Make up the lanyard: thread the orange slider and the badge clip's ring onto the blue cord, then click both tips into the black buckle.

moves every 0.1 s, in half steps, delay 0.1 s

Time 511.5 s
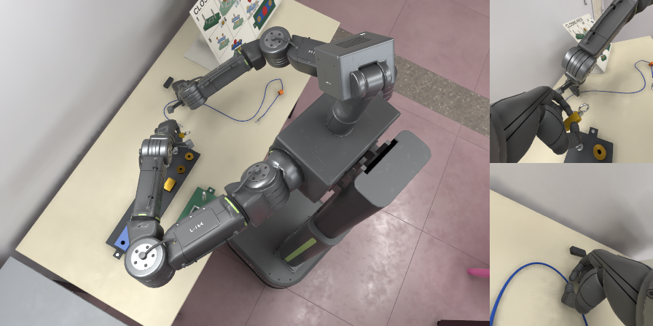C569 R467823432500600500455500589000t514531591i516546591m506537562r492534555l482533550e543751439 L471788380533594511529501404006t515474590i515450592m506462553r492464547l482465543e466734280

Rt500504500i500496500
Rt500504500i500496500
Rt500504500i500496499
Rt500505499i501495498
Rt500501499i500498499
Rt501504497i501496497m500500499l500500499
Rt501507496i501493496m500500497r500500497l500500498
Rt501508495i501492495l501500498
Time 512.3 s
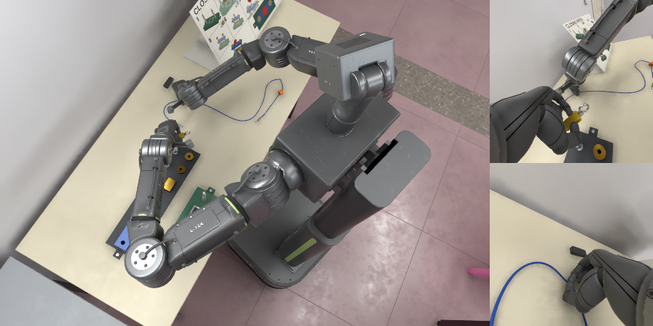C569 R467822432500600500455500589000t514533591i516543592m506537562r492534555l482533550e543751439 L471788380533594511529501404006t515474590i515450592m506462553r492464547l482465543e466734280

Rt501508496m500500497l501500498
Rm500500497r500500498l501501498
Ri499493496r500500498
Rm500500497r500500498l500500498
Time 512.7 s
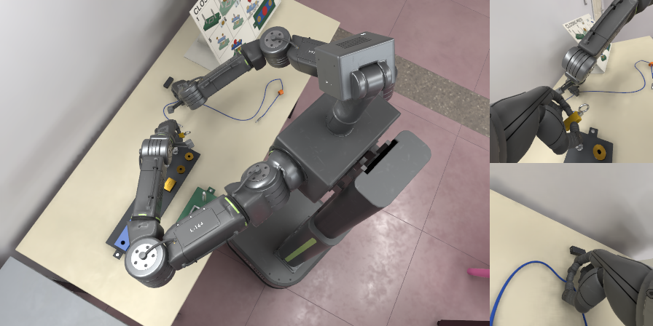C569 R467823432500600500455500589000t516533591i519542592m506537557r492534552l483534547e543751439 L471788380533594511529501404006t515474590i515450592m506462553r492464547l482465543e466734280

Rr500500498l500500498
Rm500500498r500500498
R503498500m500500498r500500498l500500498
R503486500499498501500r500501498e505500507
R504466498496496504500m500501498l500501498
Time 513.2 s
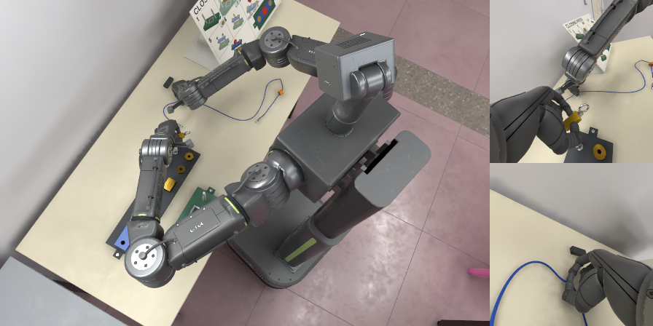C569 R467822432500600500455500589000t515533591i518542592m506537554r492534549l482534544e543751439 L471788380533594511529501404006t515474590i515450592m506462553r492464547l482465543e466734280

R510438498494492510500e517466542
R512414495491486516500r500501499e526440558
R518402495487482521500e532422566
R522398490483480522500
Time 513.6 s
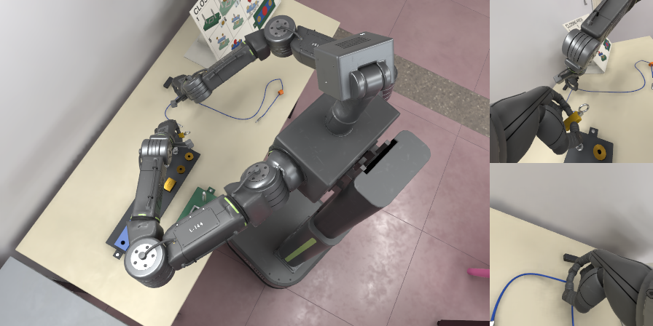C569 R468810431492600495449500586000t515533591i518542592m506538553r492536547l482535543e547743448 L471788380533594511529501404006t515474590i515450592m506462553r492464547l482465543e466734280

R525398490482480524500
R525400487482480524500
R523402489482480524500e558462552
R522408490483480522500e551460542
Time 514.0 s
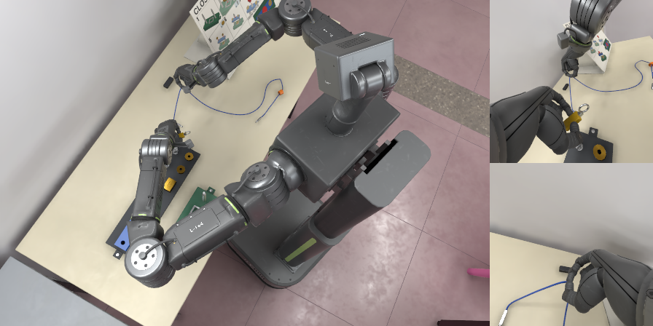C569 R471793429479596483439501579000t515533591i518542592m506538553r492536547l482535543e557734458 L471788380533594511529501404006t515474590i515450592m506462553r492464547l482465543e466734280

R518428492487484518500e541470532 Le497496503
R512450495492490512500
R508472497495494506500 L503498500
R504488498
